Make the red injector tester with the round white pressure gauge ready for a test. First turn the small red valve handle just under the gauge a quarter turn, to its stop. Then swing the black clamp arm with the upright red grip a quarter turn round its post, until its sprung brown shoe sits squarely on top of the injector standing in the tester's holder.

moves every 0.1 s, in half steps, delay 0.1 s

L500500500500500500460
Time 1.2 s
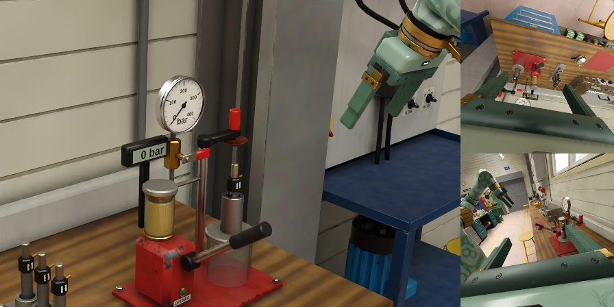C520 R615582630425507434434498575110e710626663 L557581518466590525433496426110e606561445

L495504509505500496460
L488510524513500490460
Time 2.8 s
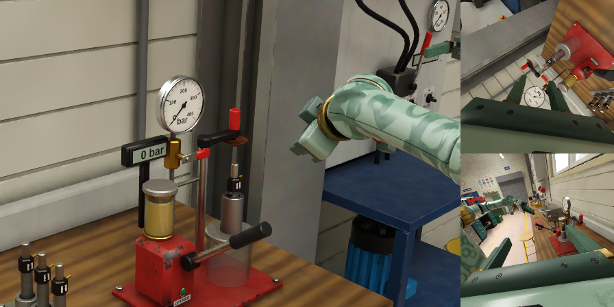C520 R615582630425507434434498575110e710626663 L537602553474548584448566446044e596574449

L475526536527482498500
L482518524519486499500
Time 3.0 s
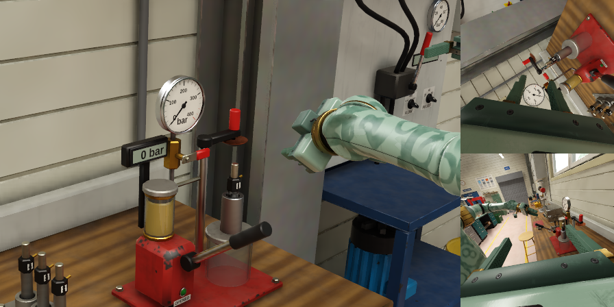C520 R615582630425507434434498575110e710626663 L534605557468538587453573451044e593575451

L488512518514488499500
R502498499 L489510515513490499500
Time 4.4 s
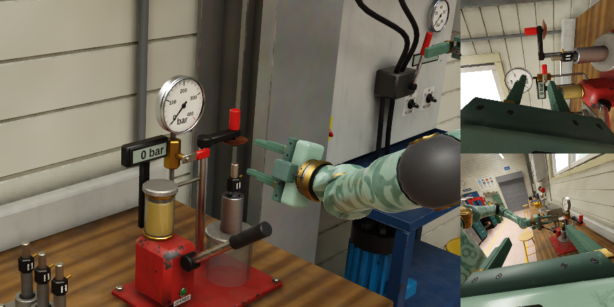C520 R615582630425507434434498575110e709626663 L518620576431504572483596479044e570583473

L469518525523474487500
L469516525522474485500
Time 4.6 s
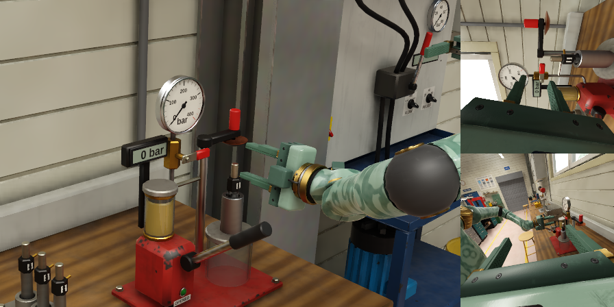C520 R615582630425507434434498575110e709626664 L514622579425502566490598486044e568588478

L471512520519478484500
L476508516516482487500
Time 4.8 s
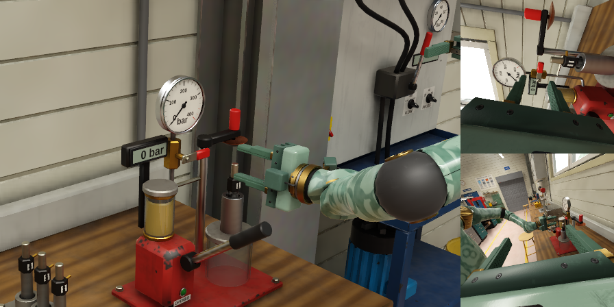C520 R615582630425507434434498575110e709626663 L511624581419501559496600493044e566592483

L486504508510488492500
hold
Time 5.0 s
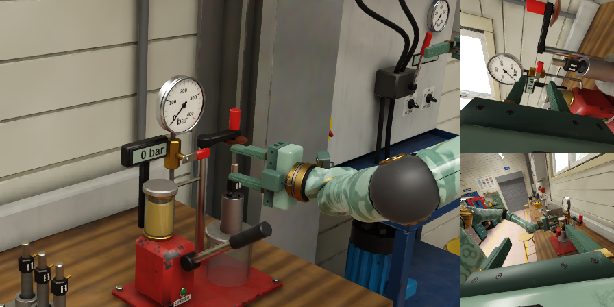C520 R615582630425507434434498575110e709626663 L508625583416502554501600498044e565595487

hold
hold
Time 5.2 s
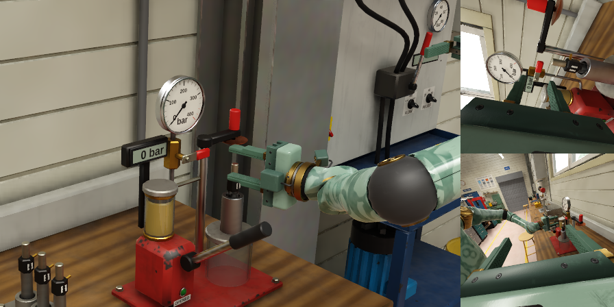C520 R615582630425507434434498575110e709626663 L508625583415502553502600499044e565596488

hold
L473502524500502500500
L448504547500504500500
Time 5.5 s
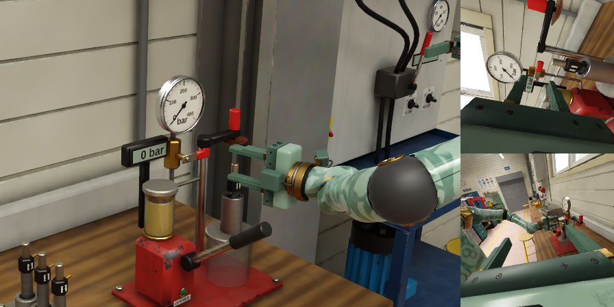C520 R615582630425507434434498575110e709626663 L508625583415502553502600499044e565596488

L443504551e485508553
L455502537500502500500e487502544
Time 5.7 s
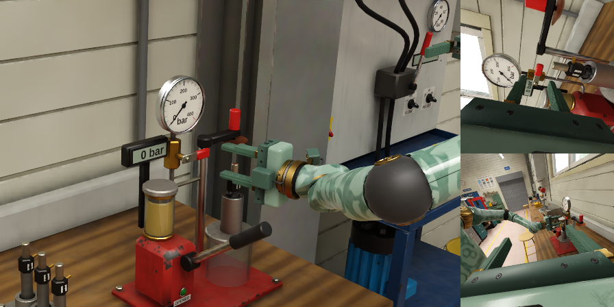C520 R615582630425507434434498575110e709626663 L503626587416502554502600499044e564597493

L467500524
L474498517
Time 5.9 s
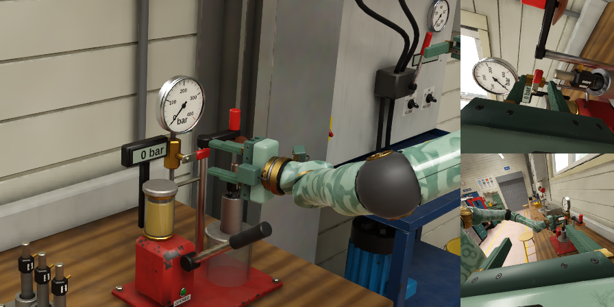C520 R615582630425507434434498575110e709626663 L498626592416502555502600499044e562598497

L481498512
L487498511
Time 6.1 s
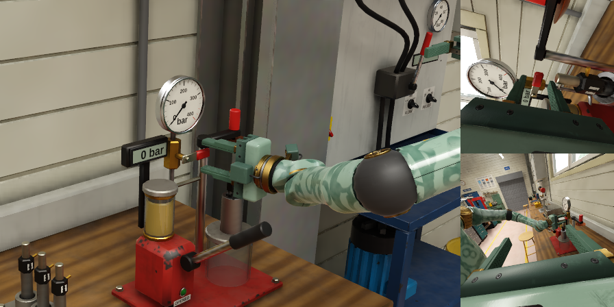C520 R615582630425507434434498575110e709626663 L495626593416502555502600499044e562598500

L493500505
hold
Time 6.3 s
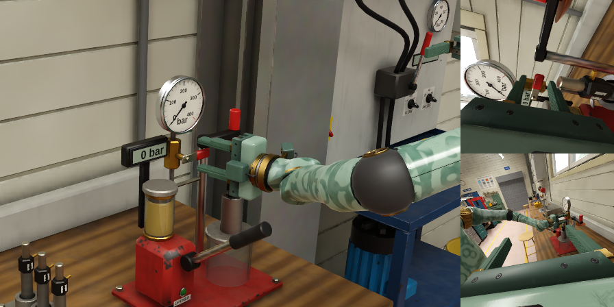C520 R615582630425507434434498575110e709626663 L493626595416502555502600499044e561598501

hold
L500498500500500500460
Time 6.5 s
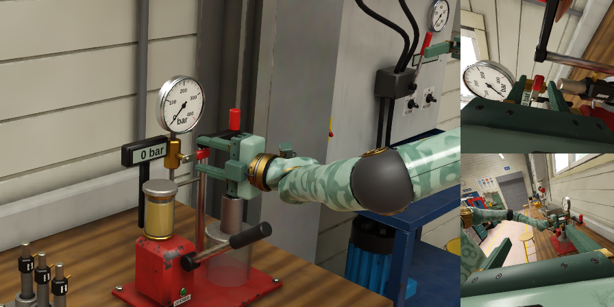C520 R615582630425507434434498575110e709626663 L493626595416502555502600499044e561598502

L500498500500500500460
L500498500500500500465
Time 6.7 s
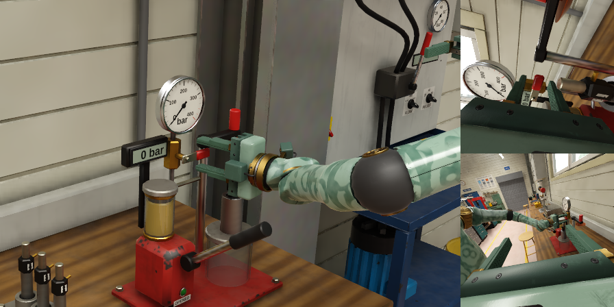C520 R615582630425507434434498575110e709626663 L493626595416502555502600499035e561598502

hold
L502496499500500500500
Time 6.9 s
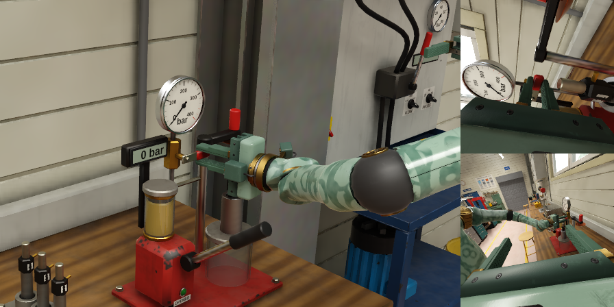C520 R615582630425507434434498575110e709626663 L493626595416502555502600500017e561599502

L500492500509500490500
L500488500520500479500
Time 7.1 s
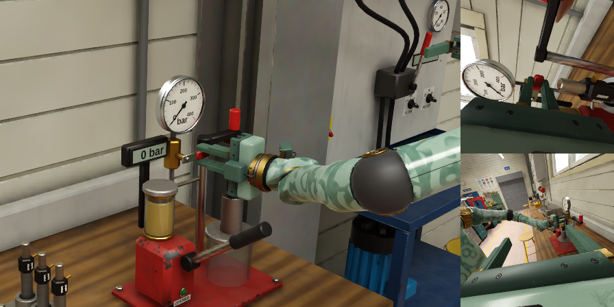C520 R615582630425507434434498575110e709626663 L493626595417502555503600500017e561599502

L499484498529500471500
L499482496531500470500
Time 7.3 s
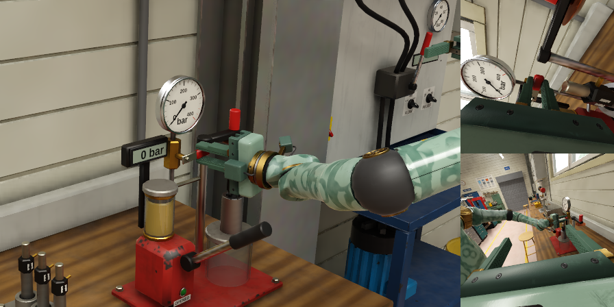C520 R615582630425507434434498575110e709626663 L493625595417504555511599509017e562598501

L499484496531500470500
L496484495531500470500
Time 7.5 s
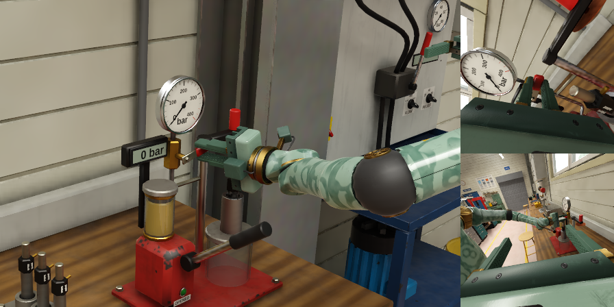C520 R615582630425507434434498575110e709626663 L493624595417506556521596520017e562598500

L496484495531500470500e498488490
L496486495531500470500
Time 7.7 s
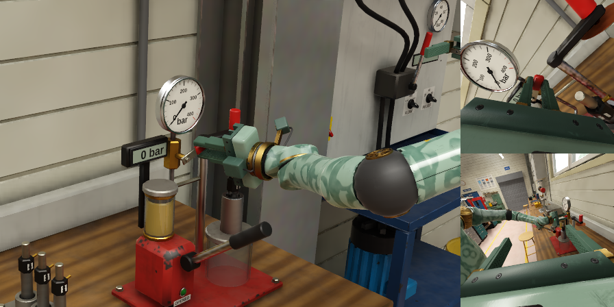C520 R615582630425507434434498575110e709626663 L492622594418508557530591530017e562598499

L495486493531500470500
L493486494531500470500
